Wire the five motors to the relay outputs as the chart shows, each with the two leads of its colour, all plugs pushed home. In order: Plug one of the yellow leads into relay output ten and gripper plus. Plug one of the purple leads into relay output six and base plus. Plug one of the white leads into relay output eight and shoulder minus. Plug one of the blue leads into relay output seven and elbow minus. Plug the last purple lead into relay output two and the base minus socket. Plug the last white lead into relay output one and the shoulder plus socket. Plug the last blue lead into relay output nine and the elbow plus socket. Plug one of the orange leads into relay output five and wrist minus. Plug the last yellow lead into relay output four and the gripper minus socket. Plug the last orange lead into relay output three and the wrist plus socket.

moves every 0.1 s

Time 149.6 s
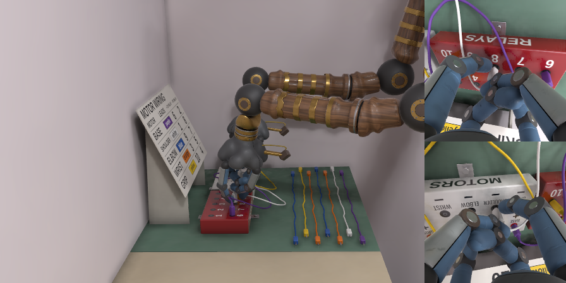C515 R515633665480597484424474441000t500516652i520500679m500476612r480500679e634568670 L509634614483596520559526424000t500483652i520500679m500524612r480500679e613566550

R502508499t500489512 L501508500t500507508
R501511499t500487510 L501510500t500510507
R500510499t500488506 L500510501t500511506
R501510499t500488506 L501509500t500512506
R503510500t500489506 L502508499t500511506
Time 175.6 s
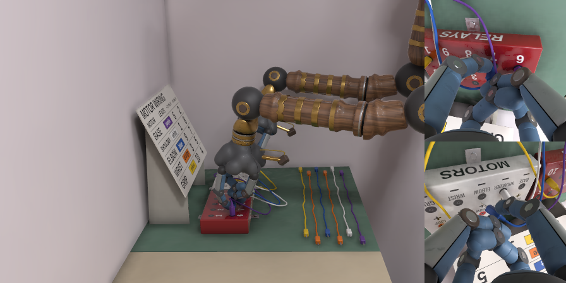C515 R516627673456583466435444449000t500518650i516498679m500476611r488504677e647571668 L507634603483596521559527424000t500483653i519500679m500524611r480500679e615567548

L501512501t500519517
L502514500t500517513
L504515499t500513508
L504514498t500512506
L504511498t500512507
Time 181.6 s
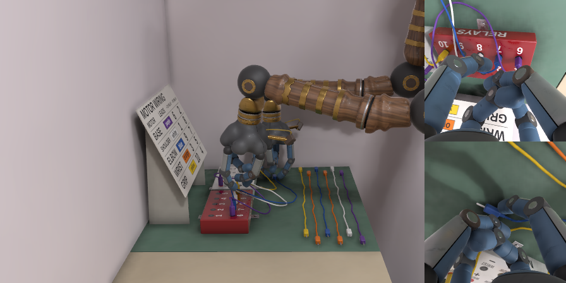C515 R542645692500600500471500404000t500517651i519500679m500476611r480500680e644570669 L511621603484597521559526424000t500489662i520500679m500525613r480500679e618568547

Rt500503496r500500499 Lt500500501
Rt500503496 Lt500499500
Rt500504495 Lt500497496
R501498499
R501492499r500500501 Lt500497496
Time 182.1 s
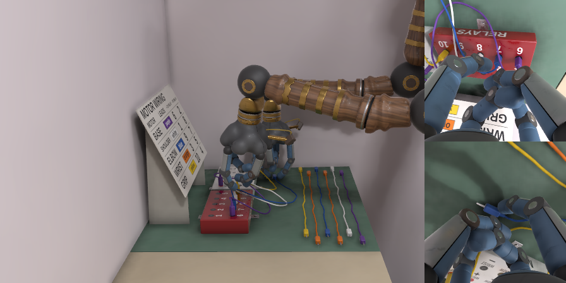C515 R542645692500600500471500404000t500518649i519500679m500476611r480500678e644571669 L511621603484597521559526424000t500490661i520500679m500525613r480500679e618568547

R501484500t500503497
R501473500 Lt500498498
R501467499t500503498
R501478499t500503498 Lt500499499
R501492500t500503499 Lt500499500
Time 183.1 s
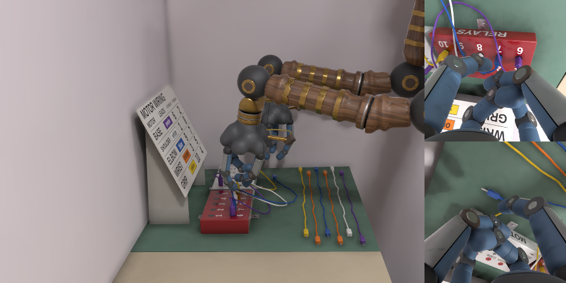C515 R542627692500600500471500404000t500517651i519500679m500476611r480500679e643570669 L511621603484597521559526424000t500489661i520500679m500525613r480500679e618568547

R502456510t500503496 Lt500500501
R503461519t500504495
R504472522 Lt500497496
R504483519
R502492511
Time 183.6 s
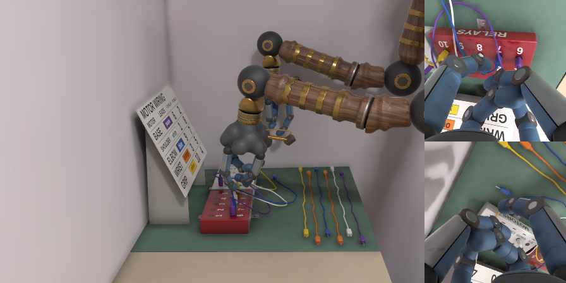C515 R543612701500600500471500404000t500518650i519500679m500476611r480500679e640569672 L511621603484597521559526424000t500490661i520500679m500525613r480500679e618568547

Rt500503497 Lt500498498
Rt500503498
R501499499t500503498
R501502498500499500500t500503498
R500517491500493500500t500503499
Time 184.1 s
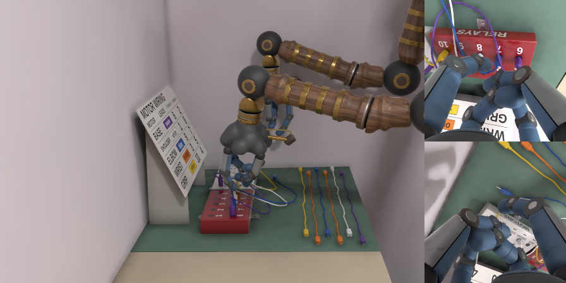C515 R543612702500600500473500404000t500517652i519500679m500476611r480500679e639569673 L511621603484597521559526424000t500489659i520500679m500525613r480500679e618568547

R499534483500487500500t500504497 Lt500499500
R499542480500484500500t500504496
R499541481500484501500t500503496m500498502 Lt500500501
R500533484500487501500t500503496 Lt500500501
R500523488501491501500t500503496 Lt500500501
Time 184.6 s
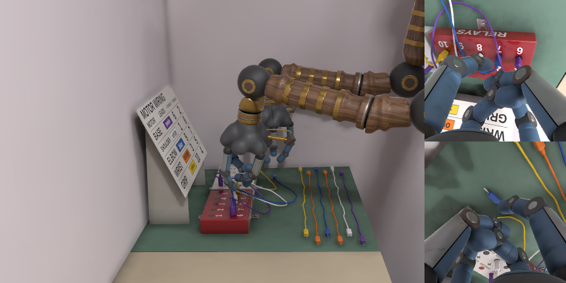C515 R542633692501600500499500400000t500517651i519500679m500476611r480500679e643570669 L511621603484597521559526424000t500489661i520500679m500525613r480500679e618568547

R501511493501495501500t500503496 Lt500500501
R502503498t500504495
Lt500497496
Rt500503497
R500501499
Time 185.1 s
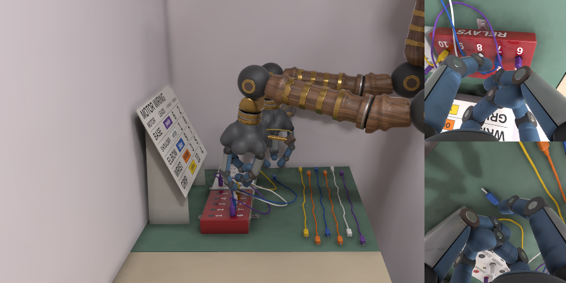C515 R542635692500600501502501400000t500518650i519500679m500476611r480500679e644571668 L511621603484597521559526424000t500490661i520500679m500525613r480500679e618568547

R500512500500502500500t500503498 Lt500498498
R500522501500503500500
R501521500t500503498
R501515500
R501509500t500503496
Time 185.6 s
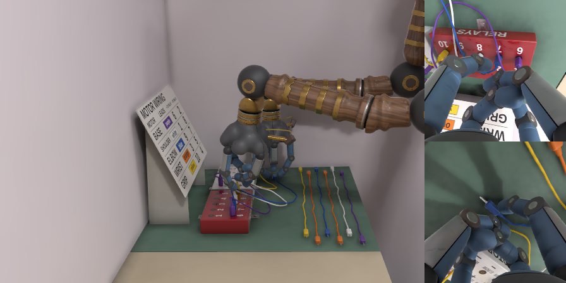C515 R542645692501600500499500400000t500517652i519500679m500476611r481500679e644570669 L511621603484597521559526424000t500489659i520500679m500525613r480500679e618568547

R501504499 Lt500499500
R501502499r499500500
Rt500504495 Lt500500501
Lt500500501
Lt500500501
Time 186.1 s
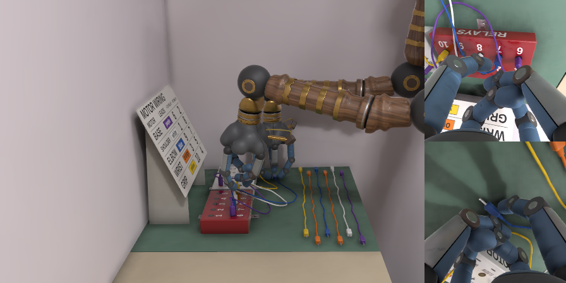C515 R542646692500600501499501400000t500518649i519500679m500476611r482500678e644571668 L511621603484597521559526424000t500489661i520500679m500525613r480500679e618568547

Lt500500501
Rt500503497
R500500500 Lt500497496
Rt500503498
Rt500503498
R501500500t500503499 Lt500498498
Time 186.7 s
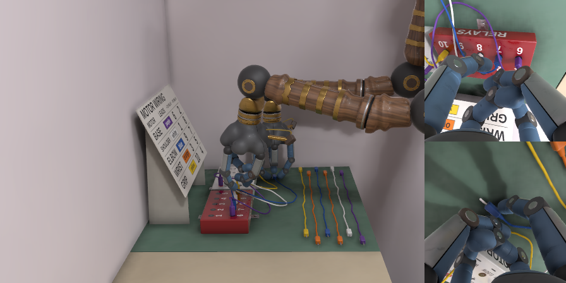C515 R542646692500600501499501400000t500517652i519500679m500475611r482500678e644571669 L511621603484597521559526424000t500489660i520500679m500525613r480500679e618568547

hold
Ri495500500r504500500
Rt500503496i495500499
Ri494500498r505500499
Rt500503496i493501497r507500497 Lt500499500
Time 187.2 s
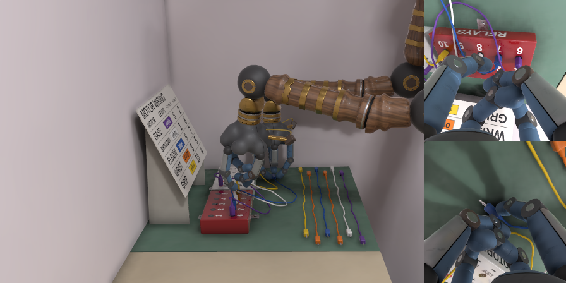C515 R542646692500600501499501400000t500517652i515500679m500476611r486500678e644571669 L511621603484597521559526424000t500489659i520500679m500525613r480500679e618568547

Rt500503496i493501497r507499497
Rt500503495r507499497 Lt500500501
Rt500504495 Lt500500501
Lt500500501
Rt500503497r506500497 Lt500500501
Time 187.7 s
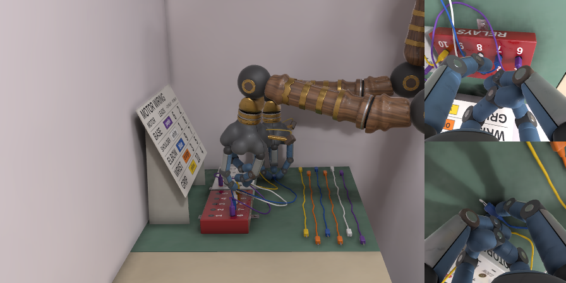C515 R542646692500600501499501400000t500518650i515500679m500476611r487500678e644570669 L511621603484597521559526424000t500490662i520500679m500525613r480500679e618568547

hold
Lt500497496
hold
hold
R501496499 Lt500498498
R501490500
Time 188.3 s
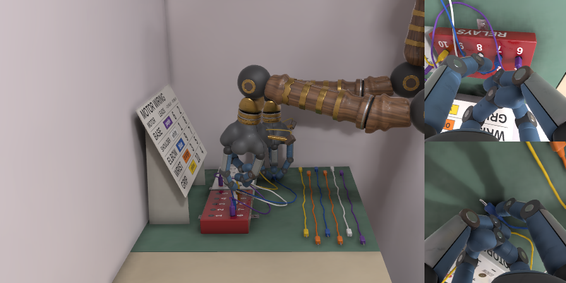C515 R542645692500600501499501400000t500517650i515500679m500476611r487500678e644571669 L511621603484597521559526424000t500489660i520500679m500525613r480500679e618568547

R501475502500501500500
R501460504500502500500
R501453504
R500454505500502500500 Lt500499500
R491461510500503500500e482495516
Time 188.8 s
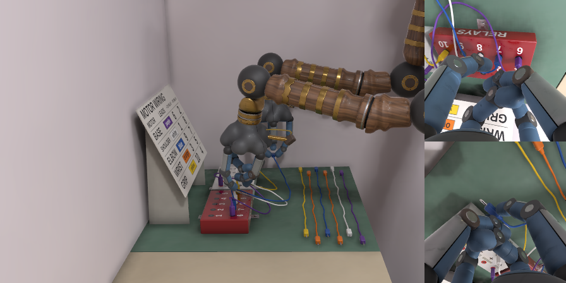C515 R542628694499600501497501400000t500518649i515500679m500476611r487500678e643570669 L511621603484597521559526424000t500488659i520500679m500525613r480500679e618568547

R480470515499504499500 Lt500500501
R470485520499505499500 Lt500500501
R465502519500506499500 Lt500500501
R473521513500504500500 Lt500500501
R485533505
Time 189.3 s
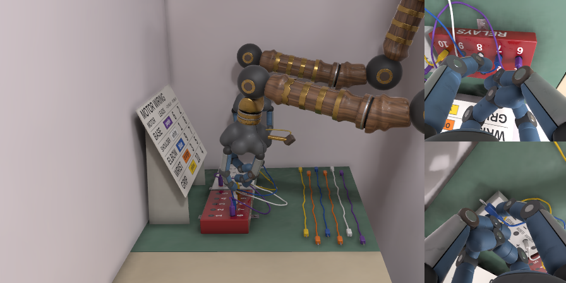C515 R528620703501600500488501401000t500518650i514501679m500475611r487500678e628565680 L511621603484597521559526424000t500490662i520500679m500525613r480500679e618568547

R495532498 Lt500497496
R499524496
R500513497
Lt500498498
hold
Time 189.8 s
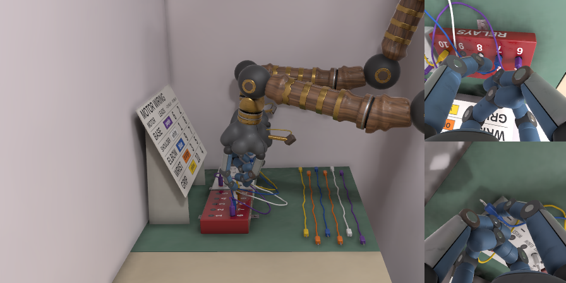C515 R525633703500600500488500401000t500517650i514501679m500476611r487500678e627565680 L512621603484597521559526424000t500489660i520500679m500525613r480500679e618568547

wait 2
R502499499
Lt500499500
hold
Lt500500501
Lt500500501
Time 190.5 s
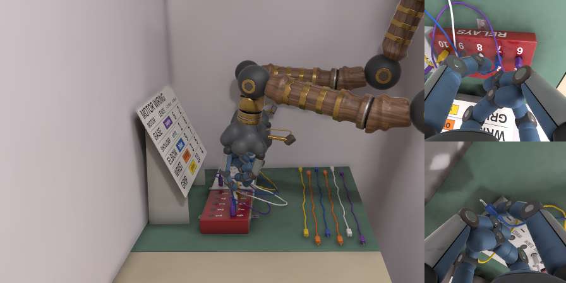C515 R525633703500600500488500401000t500518650i514501679m500475611r487500678e627565679 L511621603484597521559526424000t500489661i520500679m500525613r480500679e618568547

Lt500500501
Lt500500501
hold
Lt500497496
hold
hold
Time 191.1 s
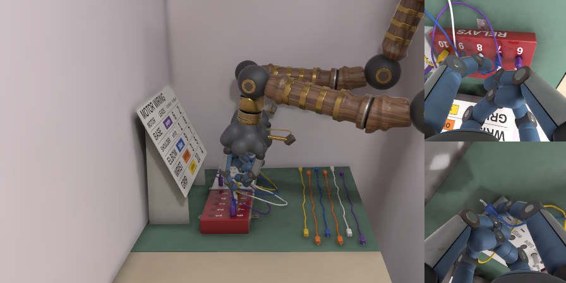C515 R525633703500600500488500401000t500517650i514501679m500476611r487500678e627565679 L511621603484597521559526424000t500490661i520500679m500525613r480500679e618568547

Lt500498498
hold
R501501499
R501506500
R501510500 Lt500499500
R501508500
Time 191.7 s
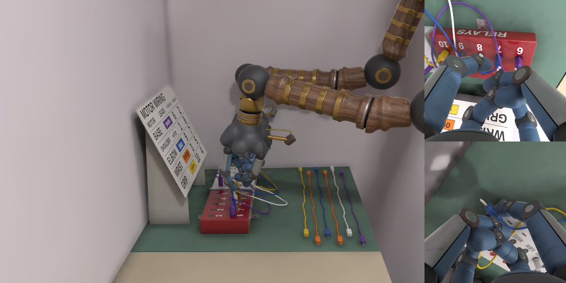C515 R525636703500600500488500401000t500518650i514501678m500475611r487500678e627565679 L512621603484597521559526424000t500489660i520500679m500525613r480500679e618568547

R501507501t500503498
R501509502i498499499 Lt500500501
R500512502t500503499i498499500
R500515502t500503499i498498500 Lt500500501
Rt500503497 Lt500500501
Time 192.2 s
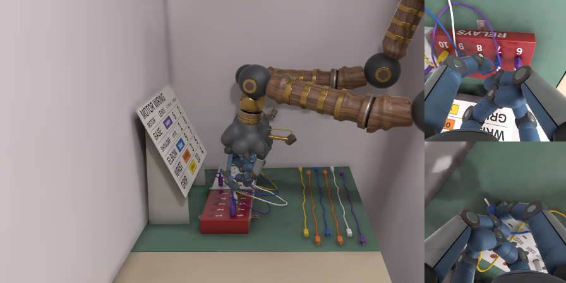C515 R526637704501600500488500401000t500517653i512505675m500476611r486500679e626564680 L512621602484597521559526424000t500490662i520500679m500525613r480500679e618568547

R499510502 Lt500499500
R499503501i499498501m500498502 Lt500497496
R499494499t500503496
R500488497t500503496
R501488497t500503496i495499498r506500497
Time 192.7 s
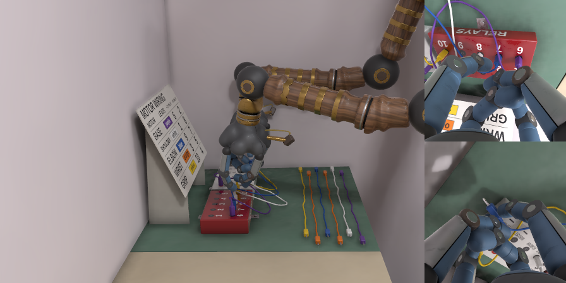C515 R524634704500600500488500401000t500517650i515503678m500476611r487500678e626565680 L511621603484597521559526424000t500489660i520500679m500525613r480500679e617568547

Rt500504495r505500497 Lt500498498
Ri495500498
Rt500503497r505500498 Lt500499499
Lt500499500
R500501499t500503498r505500498
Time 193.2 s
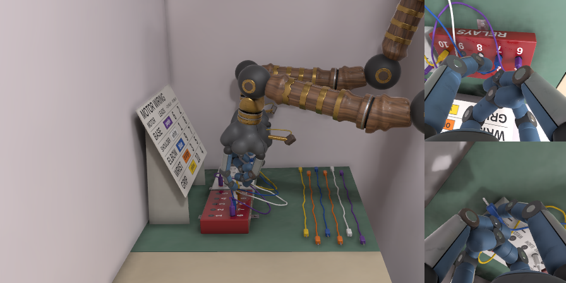C515 R525634703500600500488500401000t500518650i514504678m500475611r487499679e627565680 L511621603484597521559526424000t500489660i520500679m500525613r480500679e618568547

R500506497 Lt500499500
R501510496 Lt500500501
R502508498
R501506500t500504495 Lt500500501
R501509502t500503496i498500499 Lt500500501
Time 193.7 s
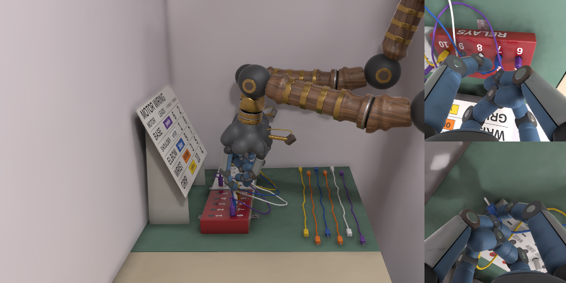C515 R525637703500600500488500401000t500518650i513504676m500476611r486499679e627565679 L512621603484597521559526424000t500490662i520500679m500525613r480500679e618568547

R501511502t500503496i499499500
R500514502t500503495i498498500 Lt500497496
R500514502
R500509502i499497502
R499502501t500503497i500498502
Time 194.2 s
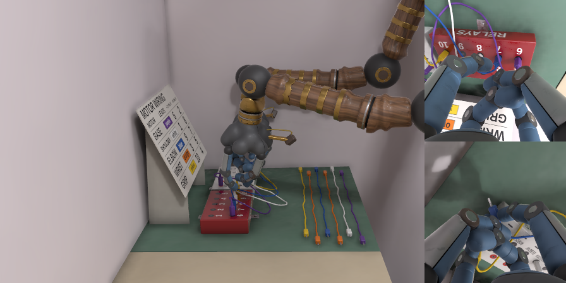C515 R525637703500600500488500401000t500518648i512507674m500475611r486499679e626564680 L512621603484597521559526424000t500489660i520500679m500525613r480500679e617568547

R499493499t500503498 Lt500498498
R500487497i498498500
R501488497t500503498i496499498r505500498 Lt500499499
Rt500503499 Lt500499500
hold
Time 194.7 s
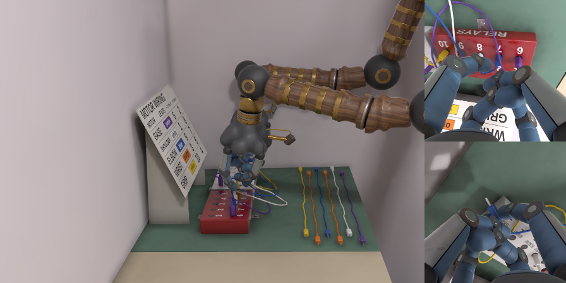C515 R525634703500600500488500401000t500517651i514506676m500475611r486499679e627565679 L511621603484597521559526424000t500489659i520500679m500525613r480500679e618568547

Rt500503499i496500499 Lt500499500
R501499499t500504497 Lt500500501
R501498499t500503495
R501494499 Lt500500501
R501490500 Lt500500501
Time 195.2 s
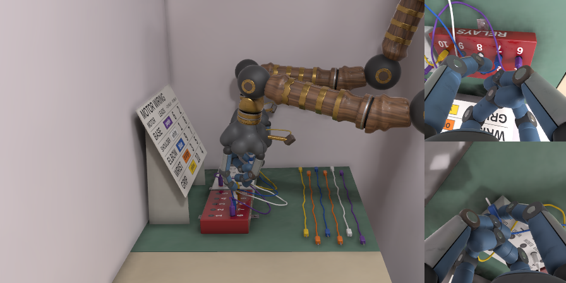C515 R525633703500600500488500401000t500517650i513506677m500476611r486499680e627565679 L511621603484597521559526424000t500490661i520500679m500525613r480500679e618568547

R501485500 L502499499
R504484498500501500500 Lt500497496
R515494494500504500500
R526503491500506499500
R532504490500507499500 Lt500498498
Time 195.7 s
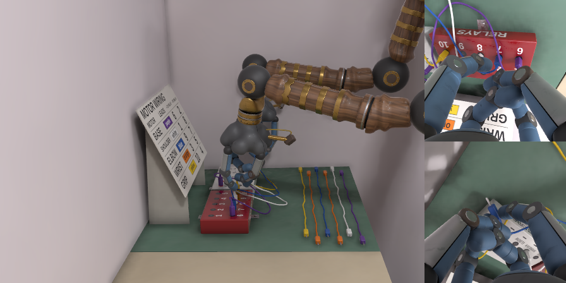C515 R533629701500600500481500402000t500517650i513506677m500475611r486499680e633567677 L512621603484597521559526424000t500489660i520500679m500525613r480500679e618568547

R532503490500508500500
R528510491500508500500
R521517493500506500500
R511519496500503499500
R503518497 Lt500499500
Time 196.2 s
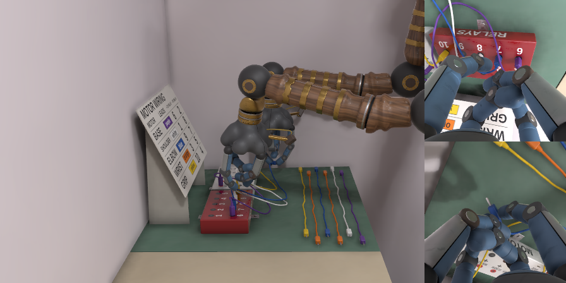C515 R544636697500600500471500404000t500517650i513506677m500476611r486499680e644570670 L512621603484597521559526424000t500488659i520500679m500525613r480500679e618568547

R498521492500501500500
R497522487 Lt500500501
R497516487 Lt500500501
R498509490 Lt500500501
Lt500500501
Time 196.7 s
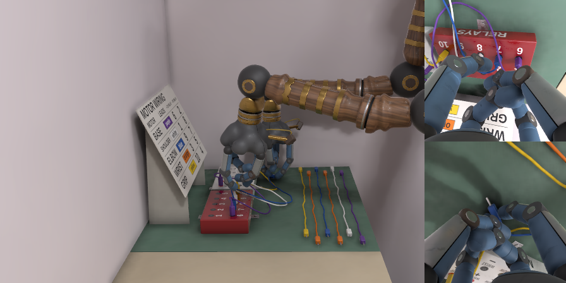C515 R542645692501600500470500404000t500517650i513506677m500476611r486499680e644570669 L512621603484597521559526424000t500490662i520500679m500525613r480500679e618568547

hold
Lt500497496
hold
Rt500504497i504500500r496500500
Lt500498498
Rt500503497i505500500r495500500
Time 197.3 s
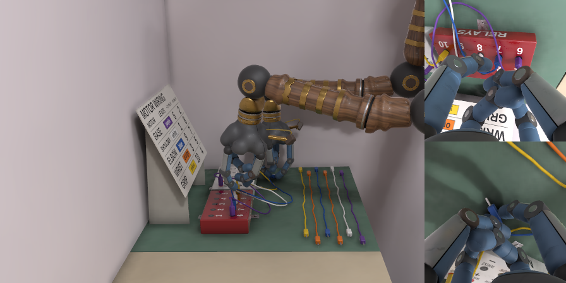C515 R542645692500600500470500404000t500517651i515506677m500475611r485499680e644570669 L512621603484597521559526424000t500489660i520500679m500525613r480500679e618568547

Rt500503498i505499500r497500500
Rt500503499i504496501r498501500
Rt500504498i502495502 Lt500499500
Rt500504495
Rt500503496
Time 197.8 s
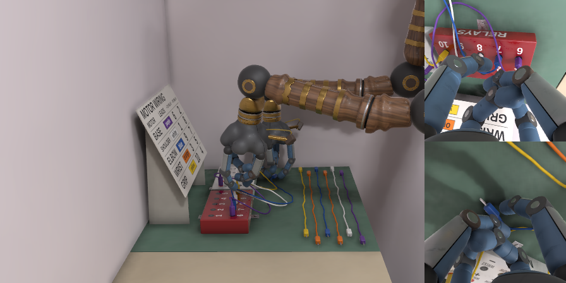C515 R542645692500600500470500404000t500517652i521501679m500476611r481499679e644570669 L512621603484597521559526424000t500489660i520500679m500525613r480500679e618568547

Rt500503496i499499500 Lt500500501
Rt500503496m500498502
Lt500500501
Rt500503495 Lt500500501
Rt500503496
R501497499t500503497 Lt500497496
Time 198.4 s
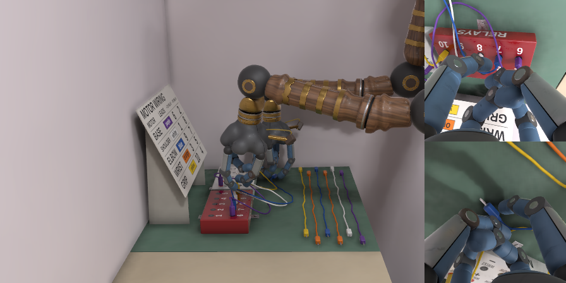C515 R542645692500600500470500404000t500518649i520501679m500475611r481499679e644570669 L512621603484597521559526424000t500491663i520500679m500525613r480500679e618568547

R501491499
R500482499t500503498
R501471500t500503498
R501468500t500503499m500499503 Lt500498498
R501481499t500503497
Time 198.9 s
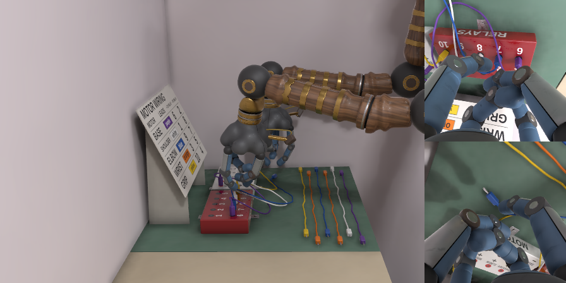C515 R542633692500600500470500405000t500517652i520501679m500476611r481499679e644571669 L512621603484597521559526424000t500489659i520500679m500525613r480500679e618568547

Rt500504495 Lt500499499
Rt500503496m500498502 Lt500499500
Rt500503496
R501500499500501500500t500503495 Lt500499500
R500502499501504500500t500504495 Lt500500501
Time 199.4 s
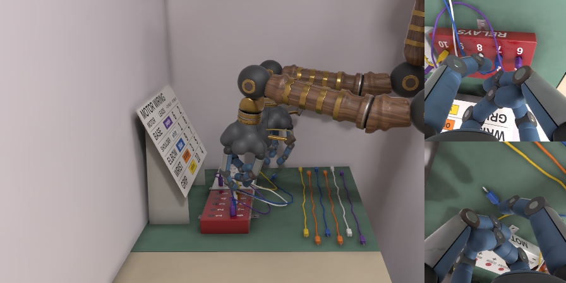C515 R542633692500600500469500405000t500518649i520501679m500476611r481499679e644570669 L512621603484597521559526424000t500488660i520500679m500525613r480500679e618568547

R500504499501507500500
R500504499500507500500t500503497 Lt500500501
R500503499500505500500t500503497 Lt500500501
Rt500503497
R501499500t500503498 Lt500497496
Rt500503498
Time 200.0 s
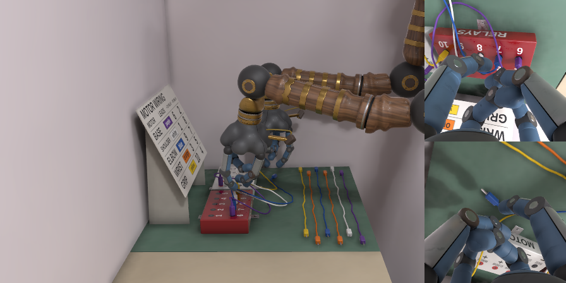C515 R542635692501600501461501408000t500517650i520501679m500475610r481499679e643570669 L512621603484597521559526424000t500491662i520500679m500525613r480500679e618568547

Rt500503499
R501503499499500501500t500503499m500499503
R500514500496501502500t500503497
R500523501494502503500
R500520501m500498502
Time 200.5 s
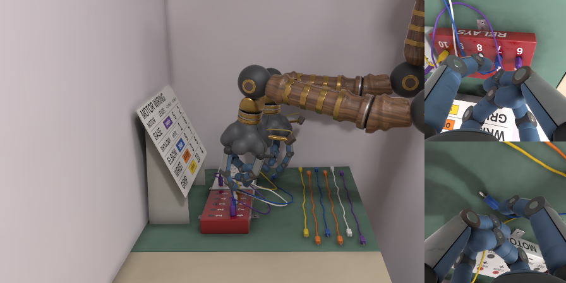C515 R541641692498600495459495409000t500517652i520500679m500476611r481499679e644570669 L512621603484597521559526424000t500489659i520500679m500525613r480500679e618568547

R501514500t500503496
R501508500499500501500 Lt500499500
R502503499t500504495
R501500499r499501499 Lt500500501
Lt500500501
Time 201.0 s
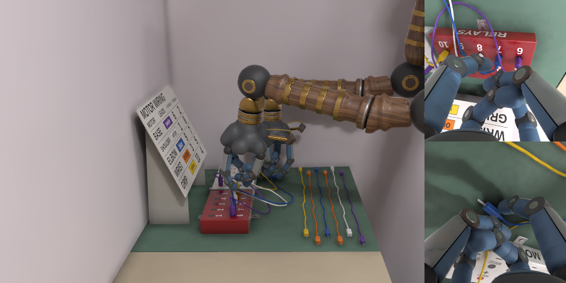C515 R541646692497600493459493409000t500518650i520500679m500476611r481500678e644570669 L512621603484597521559526424000t500489661i520500679m500525613r480500679e618568547

Lt500500501
Rt500503497r497501501 Lt500500501
Rt500503498i495500500r500500502
Rt500503498r504500500 Lt500497496
Rt500503498i495499499m500499503
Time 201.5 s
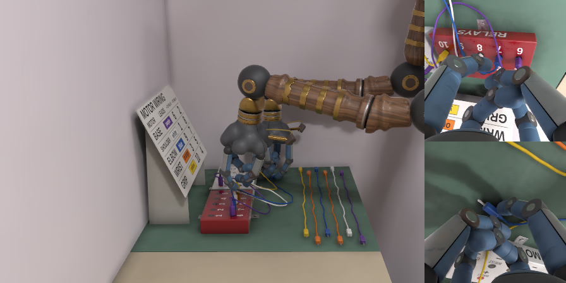C515 R541646692497600494459493409000t500517652i516500679m500476611r483500679e644570669 L512621603484597521559526424000t500490661i520500679m500525613r480500679e618568547

Ri493499498
Rt500504495i492500497r502500499
Rt500503496i492500496m500498502r503500499 Lt500498498
Rt500503496i494500497
Rt500503495r505500498 Lt500499499
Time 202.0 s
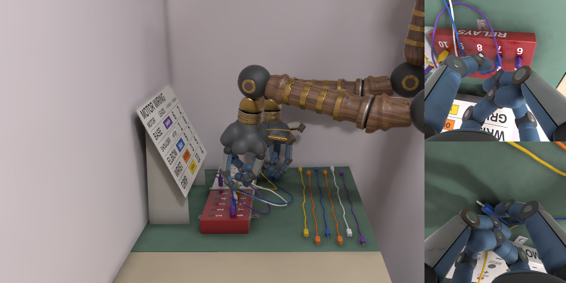C515 R541646692497600494459493409000t500517650i512500678m500476611r483500679e644570669 L512621603484597521559526424000t500488659i520500679m500525613r480500679e618568547

Rt500504495i496500498 Lt500499500
hold
Rt500503497 Lt500499500
Lt500500501
hold
R501498500 Lt500500501
R501495500 Lt500500501
